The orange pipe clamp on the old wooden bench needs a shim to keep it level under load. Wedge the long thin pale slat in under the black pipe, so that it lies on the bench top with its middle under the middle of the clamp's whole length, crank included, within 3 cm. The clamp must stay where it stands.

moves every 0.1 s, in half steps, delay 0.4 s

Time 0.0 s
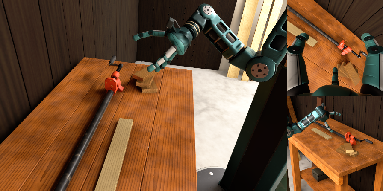C534 R508581434419558491492504600148t500416653i573542653m427542653e603578426

hold
R498502492504500500500
R493508478508498500500
R487516454514496500500
R478526431520494497500
R474534413524494497500
R474538405524494497500
R474542405524494497500
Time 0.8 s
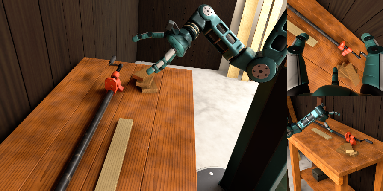C534 R507582431419559493491500600148t500416653i573542653m427542653e603578425

R472546409522492495500
R472552413520492495500
R474560415520494495500
R478568423518494496500
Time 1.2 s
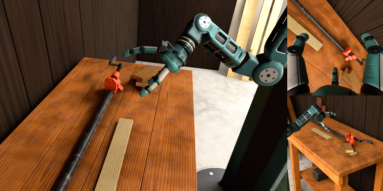C534 R501589412421561500487483598148t500416653i573542653m427542653e604579421

R480570432516494496500
R487564452512494496500
R491546472508496498500
R498528488
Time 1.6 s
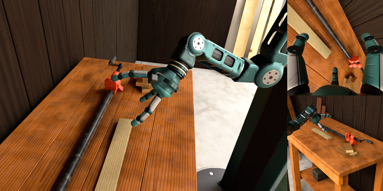C534 R495601394423563506482469593148t500416653i573542653m427542653e600578416

hold
hold
R500498500
hold
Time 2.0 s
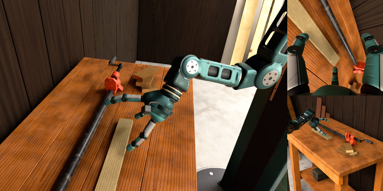C534 R492613385424564509478461590148t500416653i573542653m427542653e596577413

R498502500
R500506500
R500510500
R502510500
R502510500
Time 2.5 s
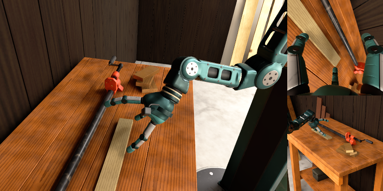C534 R493614385424564509478462590148t500416653i573542653m427542653e596577413

R502510502
R500510500
R500510500
R500510500
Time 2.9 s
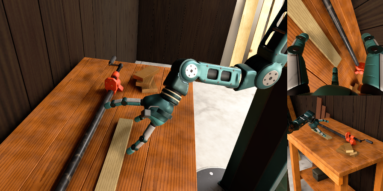C534 R493616385424564509478462590148t500416653i573542653m427542653e596577413

R500512500
R500510500
R500510500
R500510500
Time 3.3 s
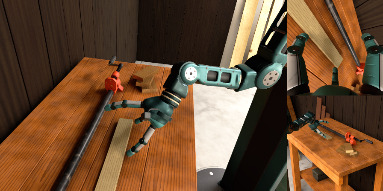C534 R493618385424564509478462590148t500416653i573542653m427542653e596577413

R500510500
R500510500
R500510500
R500510500
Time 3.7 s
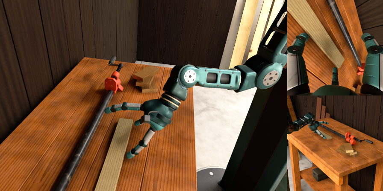C534 R493620385424564509478462590148t500416653i573542653m427542653e596577413

R500514500
R500500500
hold
hold
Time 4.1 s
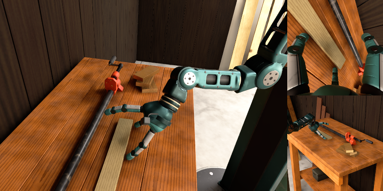C534 R493621385424564509478462590148t500416653i573542653m427542653e596577413

hold
hold
hold
R502500500
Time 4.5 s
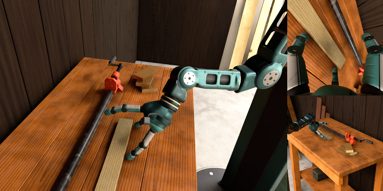C534 R492621385424564509478462590148t500416653i573542653m427542652e596577413

R500498500
R494498500
R484498500
R472498501
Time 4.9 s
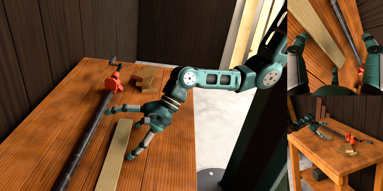C534 R493621385424564509478462590148t500416653i573542653m427542652e596577413

R460500503
R452500503
R450500503500502500500
R452500501
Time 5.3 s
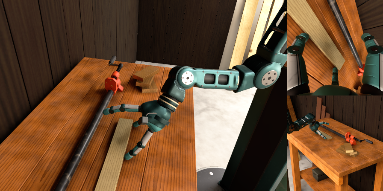C534 R491621385424564509478462590148t500416653i573542653m427542652e595577413

R456500501
R466498501
R478498503
R486500502
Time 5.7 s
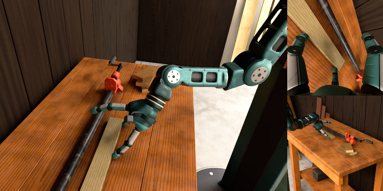C534 R481621386424564509479462590148t500416652i573542653m427542652e586574411

R490500502500496500500
R484500504500494500500
R476498507500494502500
R470498509500494502500
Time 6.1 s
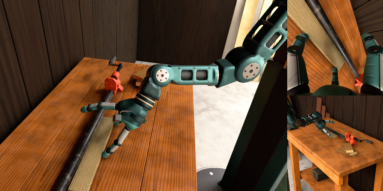C534 R474621386424564509479462590148t500415652i573542653m427542652e579571410

R468498509500492502500m503498502
R474500507
R480498505m505497502
R484498502500496504500t500502501
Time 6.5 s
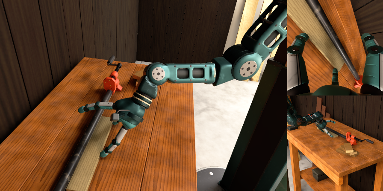C534 R472621386424565507476462589148t500415652i573542653m425544651e576569410

Rm506497503
hold
Rm507496503
hold
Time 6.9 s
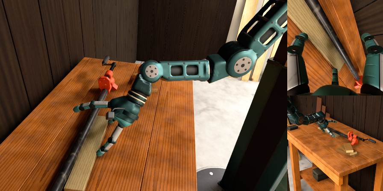C534 R469621387425566505473462589148t500414652i573542653m424544651e572567411

Rt500503501m508496503
R494498500t500507500i496498500m508495501
R500496498t500512500i491495500m512493501
R504486498t500512500i490494500m512493501
R506472498t500511500i491495499m513493501
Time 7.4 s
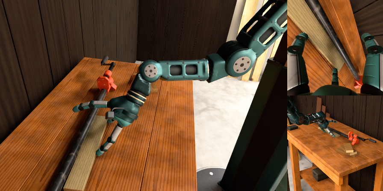C534 R468621388424565505473462589148t500415652i573542653m425543652e571567411

R506460498t500507500i491495500m512493501
R504452498t500505500i490494500m512493501
R502458500506496500500t500504500i490494500m511494500
R502476502514490498500t500505500i490494500m510494500
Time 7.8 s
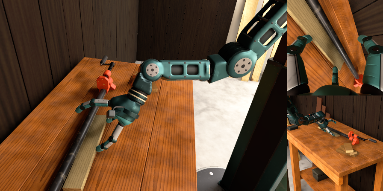C534 R469619388424565504473462589133t500426652i563537653m434538652e573568411

R500488506524482495500t500507500i490494500m510494500
R498492510532472493500t500508500i490494500m510494500
R496492514538466491500t500509500i490494500m510494500
R498490516542464491500t500509500i490494500m510494500
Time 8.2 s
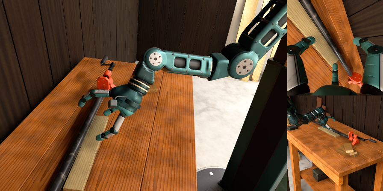C534 R470611388424564504471459587108t500433652i552530653m448530653e574568411

R498490514542464491500t500509500i496497500m504497500
R498490514542464489500t500509500i496497500m504497500
R498490516540462489500t500512500
R498490516540462489500t500505499i492495498m508495498
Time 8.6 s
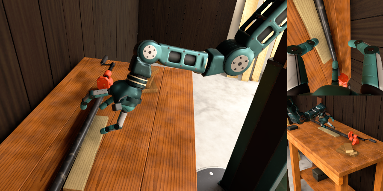C534 R470609390426567504452443566084t500443652i541524653m459524653e570566410

R498492516540462489500t500518496i474485491m526485491
R498492516538460491500t500503500i501500500m500500501
R500494516538460491500i506504502m494504502
R500494516538460491500t500495502
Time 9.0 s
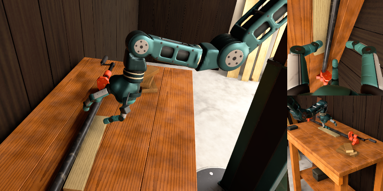C534 R470607393430571505433432531068t500455652i536521653m464521653e563561408

R498492516538460489500
R496492518538460489500
R498494518536458491500
R498496518534458491500
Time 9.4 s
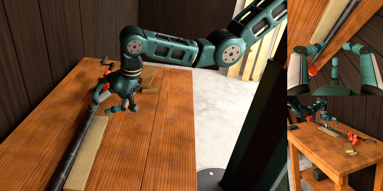C534 R469605397434575505425435485060t500460652i533519652m468519652e559557406

R498496518534458489500
R498496518536456489500
R498498518534456491500
R500498518534456491500
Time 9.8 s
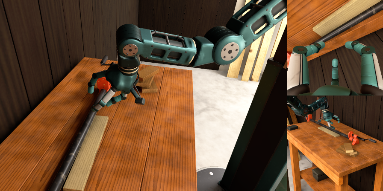C534 R469604401437578506430448451063t500460652i534520653m466520653e557555404

R498498518532456491500
R498498518532456491500
R499500520532454489500
R499502520532454489500
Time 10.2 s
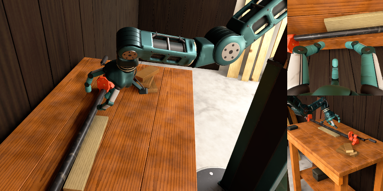C534 R469604405442581506451472417063t500460652i534520653m466520653e558555403

R499502520530454491500
R501502520528454491500
R499504520528454491500
R499504520528452491500
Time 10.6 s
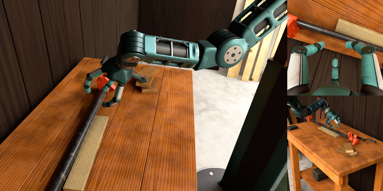C534 R469603409446584506477493403063t500460652i534520653m465520653e559557404

R498506518528452489500
R499508520528452489500
R499508520526452491500
R500510518524452491500
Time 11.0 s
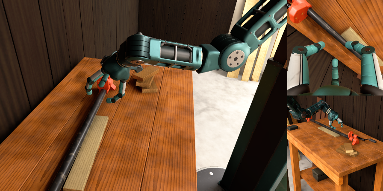C534 R468604413450587506512514402063t500460652i534520653m465520653e563560406

R498512518524450491500
R498514518524450489500
R499514520522450489500
R500516518522450489500
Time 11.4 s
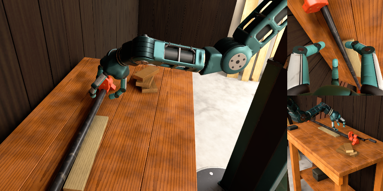C534 R468606417455589507547530417063t500460652i534520653m465520653e567564409

R500520518522450491500
R498522516522450491500
R498522514518454492500
R498516510514462494500
